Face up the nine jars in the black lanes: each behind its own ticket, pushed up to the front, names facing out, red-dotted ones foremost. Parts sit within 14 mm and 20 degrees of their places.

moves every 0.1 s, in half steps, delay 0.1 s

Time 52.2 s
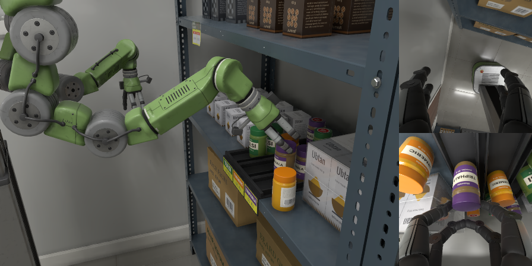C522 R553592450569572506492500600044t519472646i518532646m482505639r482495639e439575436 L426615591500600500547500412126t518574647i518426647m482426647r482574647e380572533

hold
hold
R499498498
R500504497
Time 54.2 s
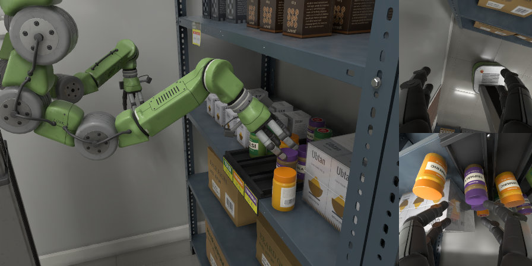C522 R547591442570572496507500600064t519461647i518541647m482538646r482462646e433576434 L426615591500600500547500412126t518574647i518426647m482426647r482574647e380572533

R496494420498526501500
R497496443498518501500
R496498473
R496498493500502500500
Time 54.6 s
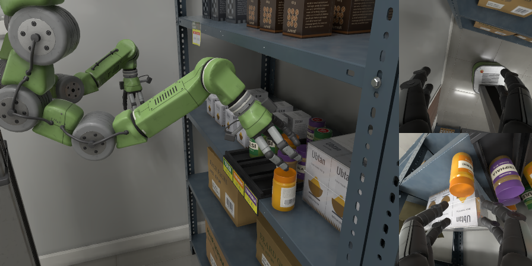C522 R546589426567572483524500597062t519461647i518539647m482538646r482462646e433575433 L426615591500600500547500412126t518574647i518426647m482426647r482574647e380572533

hold
R498498501
hold
hold
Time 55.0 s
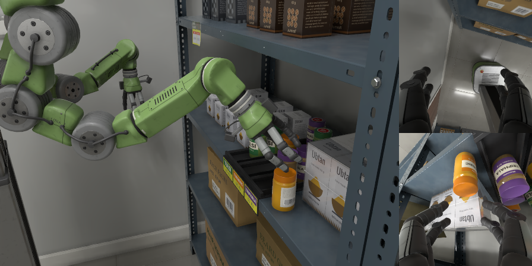C522 R546589425567572482525500597062t519461647i518539647m482538646r482462646e433575433 L426615591500600500547500412126t518574647i518426647m482426647r482574647e380572533

R500498500
hold
hold
hold
R493520501
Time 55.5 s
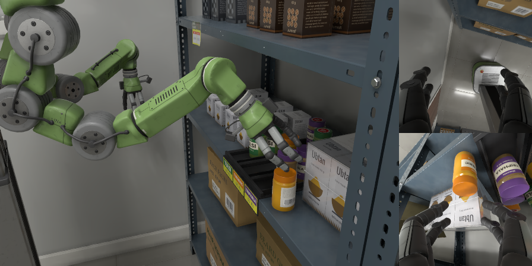C522 R546589425567572482525500597062t519461647i518539647m482538646r482462646e434575433 L426615591500600500547500412126t518574647i518426647m482426647r482574647e380572533

R491540502t500503500i500497500m500497500r500503500
R497548500t500508500i500492500m500492500r500508500
R503538497t500512500i500488500m500488500r500512500
R503524497t500512500i500488500m500488500r500512500
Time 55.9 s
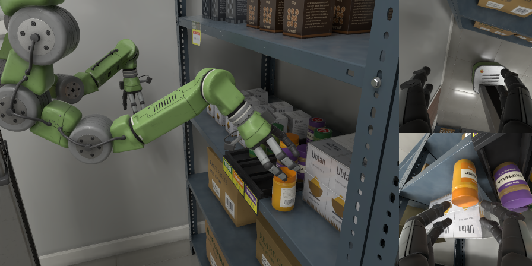C522 R546597426567572482525500597053t519466647i518535647m482534646r482466646e431577433 L426615591500600500547500412126t518574647i518426647m482426647r482574647e380572533

Rt500502500m500489500r500511500
Rt500513496i500479494m500484495r500516495
Rt500527489i500461483m500468485r500532485
R499502498t500538482i500449471m500459475r500540475
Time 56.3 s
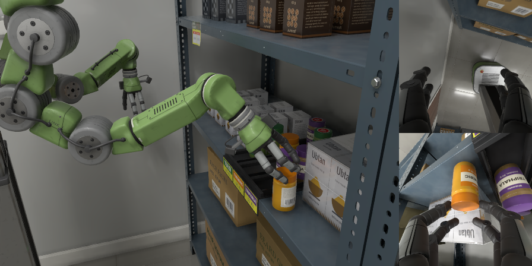C522 R546598425567572482525500597046t519469647i518531647m482518644r482482644e431578433 L426615592500600500547500412126t518574647i518426647m482426647r482574647e380572533

R499486498i500450473m500471482r500529482
R497470500500498500500t500541481i500447470m500476486r500524486
R495460509500488500500
R489464522501474502500
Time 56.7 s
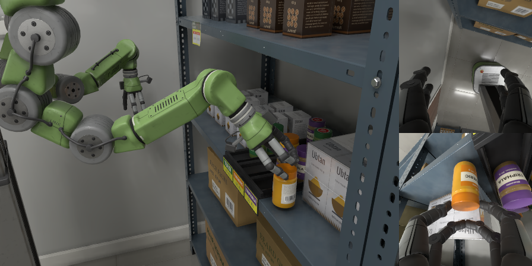C522 R546595426567572483524500597044t519471646i518531646m482505639r482495638e432577433 L426615591500600500547500412126t518574647i518426647m482426647r482574647e380572533

R486472537501462504500
R482480551501452507500
R480486561501446507500
R478488565501444507500
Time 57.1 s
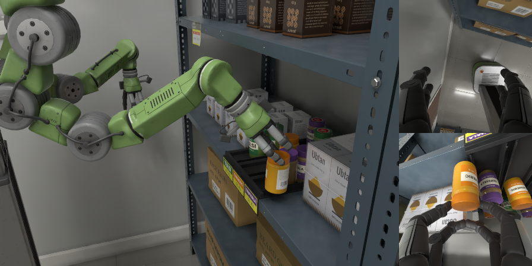C522 R543590435566575503495500600044t519471646i518531646m482505639r482495639e431575432 L426615591500600500547500412126t518574647i518426647m482426647r482574647e380572533

R477492566499444506500
R478494567500444503500
R486498568500444500500
R496500568503444497500
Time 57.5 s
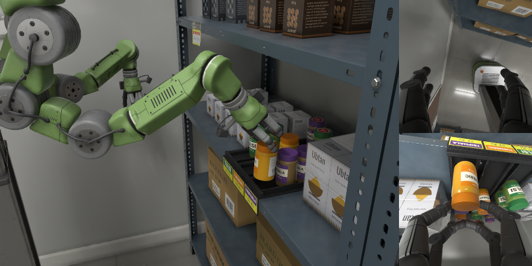C522 R539589450558577527457500590044t519471646i518531646m482505639r482495639e432574432 L426615591500600500547500412126t518574647i518426647m482426647r482574647e380572533

R509504565505444496500
R520506562505446496500
R528506560505446496500
R530508555505446496500
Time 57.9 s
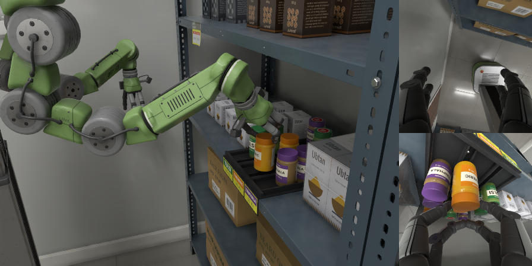C522 R541590464545574550426500567044t519471646i518531646m482505639r482495639e440573432 L426615591500600500547500412126t518574647i518426647m482426647r482574647e380572533

R525506546506454498500
R518504534504466499500
R508502519502482499500
hold
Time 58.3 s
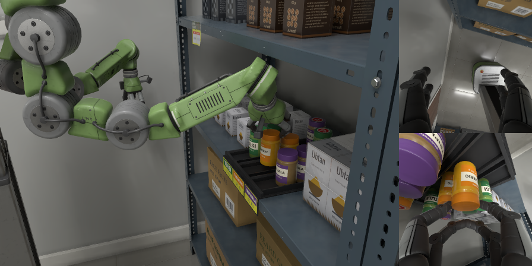C522 R546592473529572563409499542044t519471646i518531646m482505639r482495639e453569433 L426615591500600500547500412126t518574647i518426647m482426647r482574647e380572533

hold
hold
hold
hold
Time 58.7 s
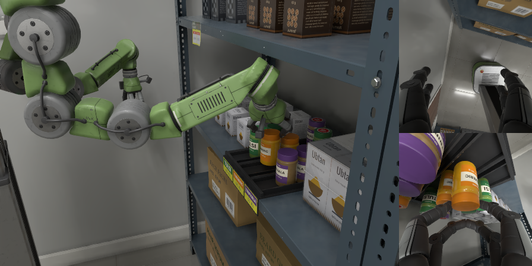C522 R546592474529572563409500541044t519471646i518531646m482505639r482495639e454569433 L426615591500600500547500412126t518574647i518426647m482426647r482574647e380572533

hold
R499500498
hold
hold
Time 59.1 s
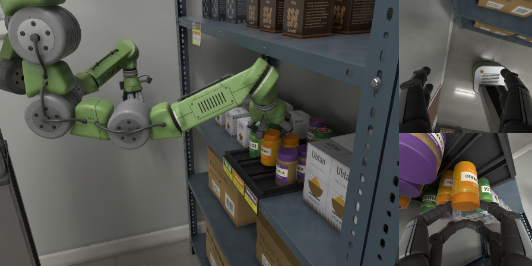C522 R546592474529572563409500541044t519471646i518531646m482505639r482495639e454569433 L426615591500600500547500412126t518574647i518426647m482426647r482574647e380572533

hold
R500508500
R501518502502500499500t500531488i500457481m500481489r500519489
R501524502t500511498i500484497m500493497r500507497
R500524500t500499500i500500501m500500501r500500501
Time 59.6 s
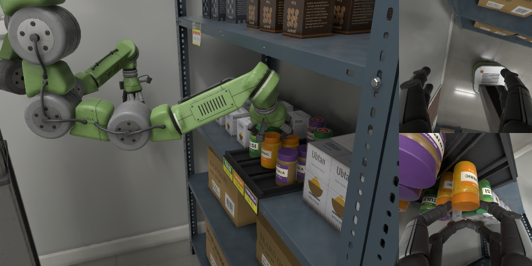C522 R547595474529572563409500541044t519471646i518531647m482505639r482495639e454570433 L426615591500600500547500412126t518574647i518426647m482426647r482574647e380572533

R499516498t500499500i500501500m500501500r500499500
Rt500499499i500501499m500501499r500499499
Rt500498499i500501499m500501499r500498499
Rt500495500i500504500m500508502r500492502
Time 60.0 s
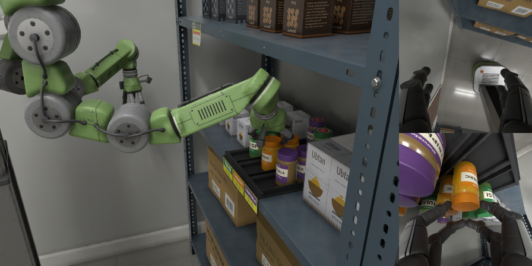C522 R547597474529572564409500542050t519468646i518533647m482507640r482493640e454571433 L426615591500600500547500412126t518574647i518426647m482426647r482574647e380572533

R500498500t500488500i500511499m500524505r500476505
R509484505502504499500t500491501i500509500m500527506r500474506
R523468509504510499500t499496501i500504500m500522504r500478504
R547464513504514499500t499502500i500498500m500513502r500487502
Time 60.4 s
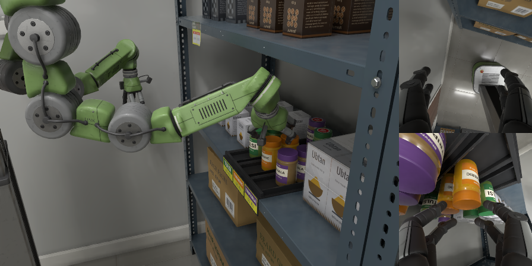C522 R548596475530571563410500543068t519458646i518542646m482529645r482471645e454571433 L426615591500600500547500412126t518574647i518426647m482426647r482574647e380572533

R568470517505518496500t500503500
R585480518505518496500
R592488517505518496500r500498500
R595492518505518496500t500501500m500501500
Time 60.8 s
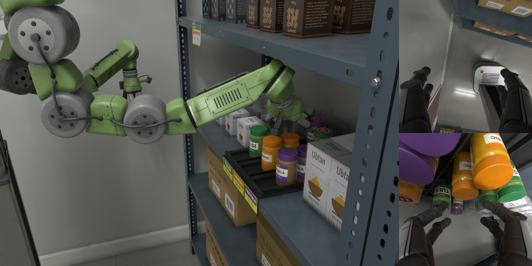C522 R564591478538569562415499553063t519460646i518540646m482538647r482462646e463567434 L426615591500600500547500412126t518574647i518426647m482426647r482574647e380572533

R594494516505518496500
R584492514503516495500
R567492512502514496500
R539496507
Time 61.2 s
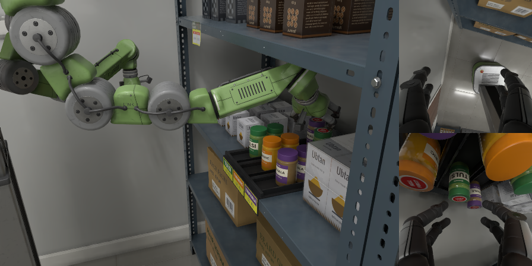C522 R583590482546566559422499562063t519461646i518539646m482538647r482461646e476560437 L426615591500600500547500412126t518574647i518426647m482426647r482574647e380572533

hold
hold
hold
hold
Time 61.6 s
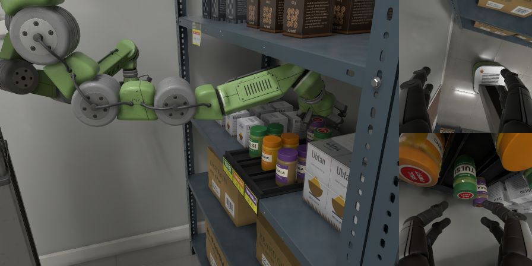C522 R586589482548566558423499564063t519461646i518539646m482538647r482461646e480558438 L426615591500600500547500412126t518574647i518426647m482426647r482574647e380572532

hold
R506514508494500505500
R511528514488500510500t500503500i500497500m500497500r500503500
R510536515489500509500t500508500i500492500m500492500r500508500
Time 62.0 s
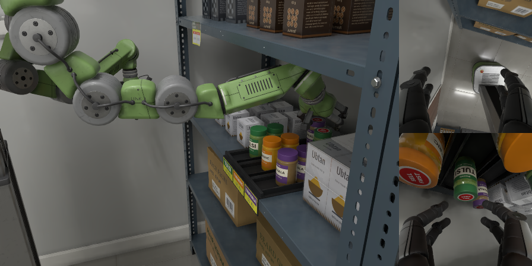C522 R587591483546568556423499564062t519461646i518539646m482538647r482461646e481557439 L426615591500600500547500412126t518574647i518426647m482426647r482574647e380572533

R505538512t500512500i500488500m500488500r500512500
R501526504t500512500i500488500m500488500r500512500
R497508500i500501500m500489500r500512500
Rt500513496i500480495m500483495r500516495
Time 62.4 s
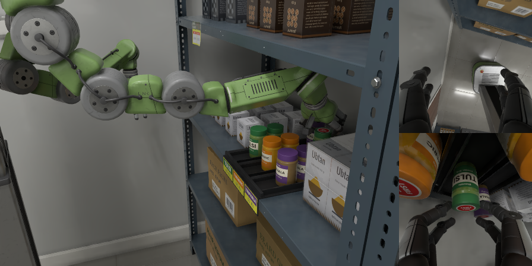C522 R589598485544572554423500564047t519470647i518533647m482527647r482473646e484555441 L426615591500600500547500412126t518574647i518426647m482426647r482574647e380572532

R497502500498500501500t500526490i500460484m500468485r500532486
R497502500t500535483i500445471m500459474r500540475
Ri500447472m500470481r500530482
R497498500t500539482i500444470m500475485r500525485
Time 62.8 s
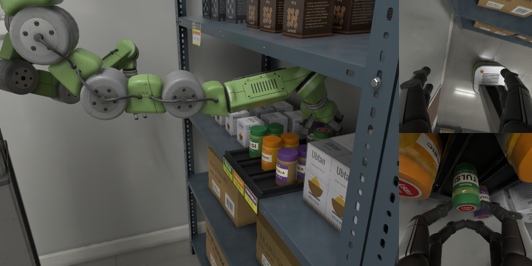C522 R588598485544572553423500564044t519472646i518532646m482505638r482495638e484555441 L426615591500600500547500412126t518574647i518426647m482426647r482574647e380572533

R496482498i500444469
R492466499503502497500
R477454501508508491500i500445470m500475484r500525484
R456458500513514487500
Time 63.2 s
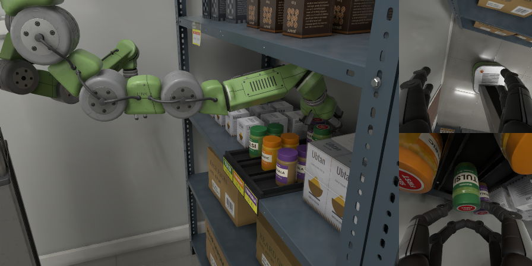C522 R588594485545571554424500565044t519472646i518532646m482504639r482495639e483555441 L426615591500600500547500412126t518574647i518426647m482426647r482574647e380572532

R434450502519522482500
R423442504521526478500t500537482i500445471m500476484r500524484
R411434506522530474500
R407430507521530475500
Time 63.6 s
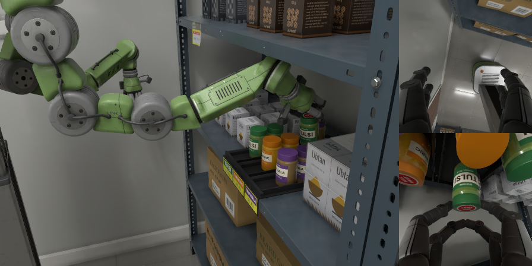C522 R575583485563557553436501576044t519472646i518533646m482504639r482495639e465567440 L426615591500600500547500412126t518574647i518426647m482426647r482574647e380572532

R407436504515530480500
R412446500508528491500
R410466494498526507500
R403484486491526520500
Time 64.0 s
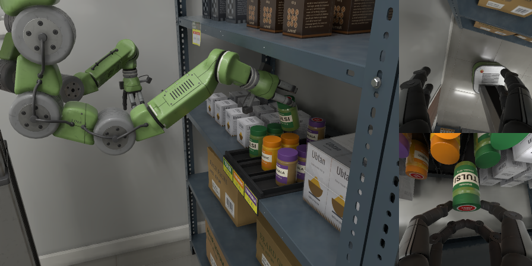C522 R557571485578546542453500588044t519472646i518533646m482504639r482495639e442576439 L426615592500600500547500412126t518574647i518426647m482426647r482574647e380572533

R404496484487526531500
R411502483486524537500
R429514489487520534500e494482508
R445532499492514528500e495494507
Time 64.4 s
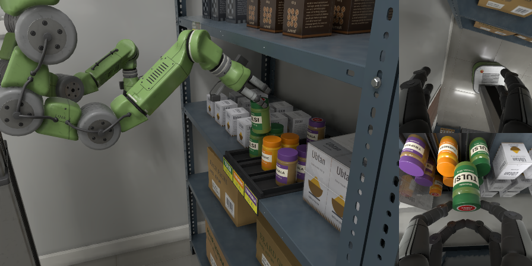C522 R538571481572565524469500595044t519472646i518532646m482504639r482495639e433572439 L426615591500600500547500412126t518574647i518426647m482426647r482574647e380572533

R457560517494510518500e484512503
R465580534498510510500e476524499 Le500498500
R476584540500508503500
R485568538502504499500
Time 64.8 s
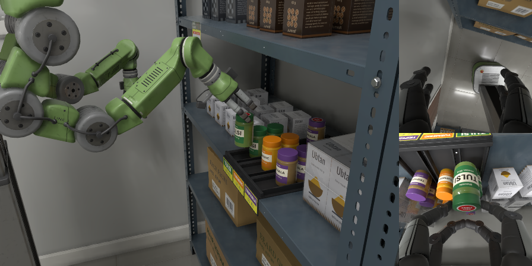C522 R529585486567573516477500597044t519472646i518532646m482504639r482495639e430573440 L426615591500600500547500412126t518574647i518426647m482426647r482574647e380572533

R492538522500502497500
R496514508
hold
hold
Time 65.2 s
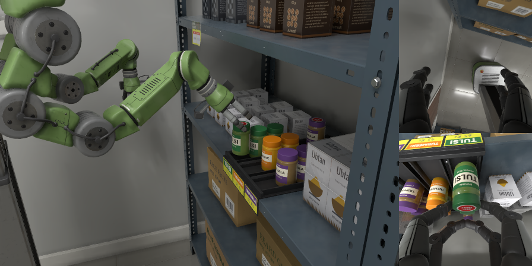C522 R528592490568572514479500598044t519472646i518532646m482504639r482495639e428577440 L426615592500600500547500412126t518574647i518426647m482426647r482574647e380572533

hold
hold
R497496497
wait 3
R499508496
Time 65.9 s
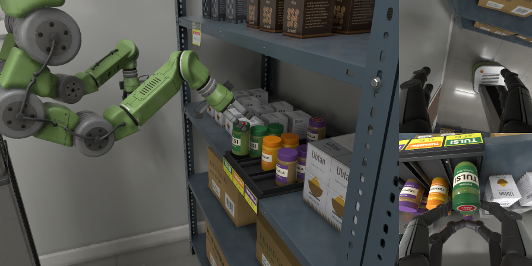C522 R528592490568572515479500598044t519472646i518532646m482504639r482495639e427577440 L426615592500600500547500412126t518574647i518426647m482426647r482574647e380572533

R499520496t500529489i500456482m500481489r500519489
R499528496t500510498i500484497m500493497r500507497
R497526497t500499500i500500501m500500501r500500501
R497516497t500499500i500501500m500501500r500499500
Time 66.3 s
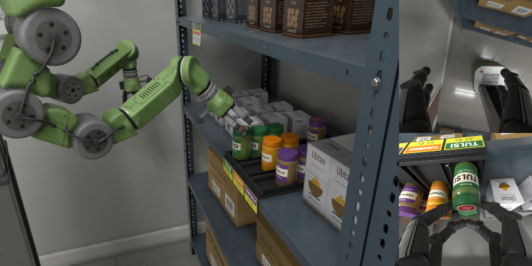C522 R528596489568572515479500598046t519472646i518533647m482505640r482494640e427578439 L426615592500600500547500412126t518574647i518426647m482426647r482574647e380572533

Rt500499499i500501499m500501499r500499499
Rt500499499i500501499m500502499r500499499
Rt500495500i500505500m500508502r500492502
R501498502t500488500i500511500m500524505r500476505
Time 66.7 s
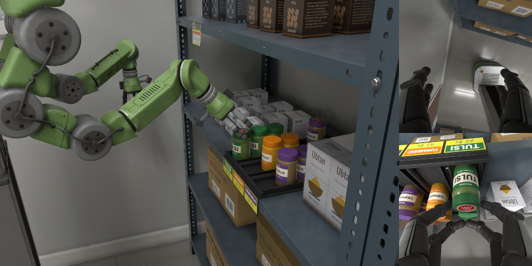C522 R528598489568572515479500598051t519469646i518536646m482507640r482492640e426579438 L426615591500600500547500412126t518574647i518426647m482426647r482574647e380572533

R525486508500504497500i500509500m500527505r500474505
R552474516500508497500t499495500i500504500m500523504r500478504
R580468525502512496500t499501501i500499500m500513502r500488502
R597472529502514496500i500497500r500494501
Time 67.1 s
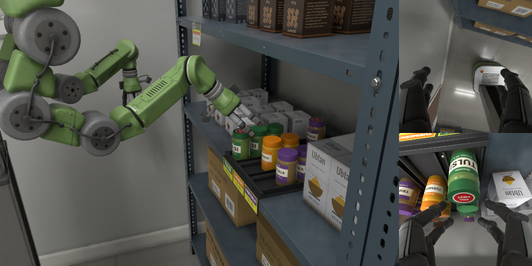C522 R535594492569571512482500598069t519459646i518544647m482534646r482466646e431577442 L426615591500600500547500412126t518574647i518426647m482426647r482574647e380572533

R604478529501516494500t500502500i500495500m500503500r500497500
R605484527501516494500m500502500r500498500
R605488527501516494500
R605490527501514494500i500499500
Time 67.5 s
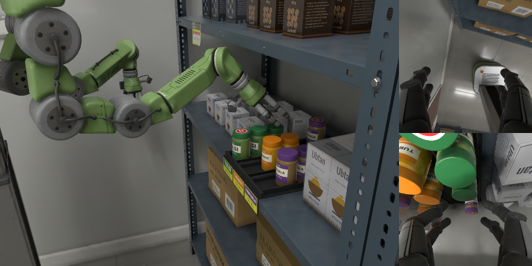C522 R558591498572569504494500600062t518461646i518540647m482538646r482462646e448571453 L426615592500600500547500412126t518574647i518426647m482426647r482574647e380572533

R607492526501514494500
R607492526501514494500
R596494525501514494500
R579494520501512494500
